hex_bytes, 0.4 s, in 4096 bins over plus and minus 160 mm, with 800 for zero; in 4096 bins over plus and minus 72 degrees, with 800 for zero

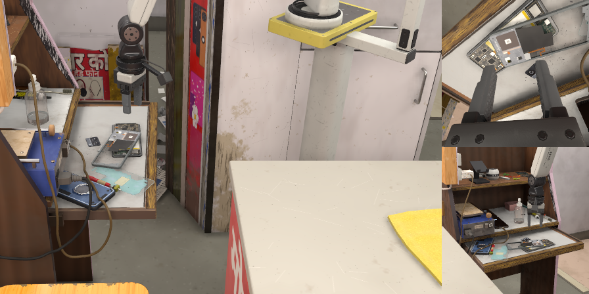R -178 680 1303, 0 100 0, -40 0 -92, 40. Camera 798, 3 52 85, 100 -5 0

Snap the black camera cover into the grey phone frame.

481950A48803805B74696
